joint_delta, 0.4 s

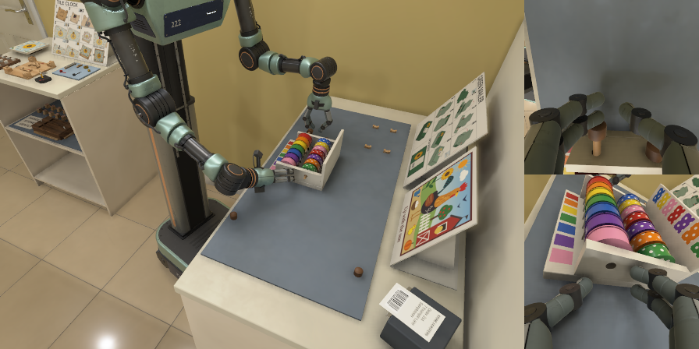R joints 10 -3 63 63 -73 -45, 483 -3 40, 14 88 -45, 86 12 50, 41, tips 0 -30 145, 12 28 146, -12 29 147. L joints 1 9 101 8 -102 -163, 419 284 59, 0 1 -100, 97 26 0, 16, tips 0 17 145, 12 -16 146, -12 -15 147. Torso joints 907. Base. Camera 985 -690 782, -49 57 -66, 76 65 0

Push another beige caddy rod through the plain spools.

R500494497497500499503t500498501i500500501m500500500 L507474496479499499501t500500500i500500500m500499500 B500500500
